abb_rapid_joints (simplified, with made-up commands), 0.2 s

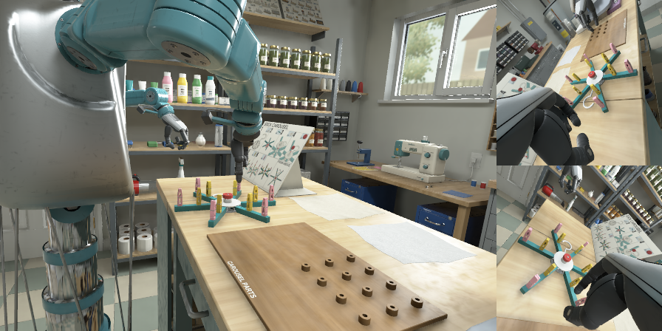R joints 58 87 -73 131 82 -40 -9, 343 -279 153, 0 1 -100, 64 77 1, 13, tips 15 27 124, 15 67 125, 6 43 74. L joints 52 60 -61 126 71 -59 0, 377 164 153, 0 0 -100, -50 87 0, 6, tips 17 -31 107, 18 -62 108, 6 -44 74. Torso joints 433. Base. Camera -95 -855 316, 62 76 -19, 78 -62 5
T_ROB_R: MoveAbsJ [57.6,87.3,-73.4,130.9,81.8,-40.0,-8.5], v10, fine, tool0;
T_ROB_R: g_MoveTo 12.8;
T_ROB_R: Set_thumb [14.8,27.1,124.1];
T_ROB_R: Set_index [15.1,66.6,125.5];
T_ROB_R: Set_middle [6.2,43.3,74.0];
T_ROB_L: MoveAbsJ [52.1,60.1,-60.6,126.4,70.6,-58.6,0.2], v10, fine, tool0;
T_ROB_L: g_MoveTo 6.4;
T_ROB_L: Set_thumb [17.1,-31.5,106.7];
T_ROB_L: Set_index [18.0,-62.3,107.7];
T_ROB_L: Set_middle [6.4,-43.5,73.7];
Set_torso [432.5];
Set_base [0.0,0.0,0.0];

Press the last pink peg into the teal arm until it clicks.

T_ROB_R: MoveAbsJ [57.7,87.6,-73.2,130.5,82.3,-40.0,-8.9], v20, fine, tool0;
T_ROB_R: Set_thumb [14.8,27.1,124.0];
T_ROB_R: Set_index [14.7,66.7,125.0];
T_ROB_R: Set_middle [6.2,43.2,73.9];
T_ROB_L: MoveAbsJ [52.1,60.1,-60.6,126.3,70.6,-58.7,0.2], v10, fine, tool0;
T_ROB_L: g_MoveTo 6.9;
T_ROB_L: Set_thumb [17.1,-31.4,106.7];
T_ROB_L: Set_index [18.0,-62.2,107.7];
T_ROB_L: Set_middle [6.4,-43.6,73.9];
Set_base [-0.1,-0.2,0.0];
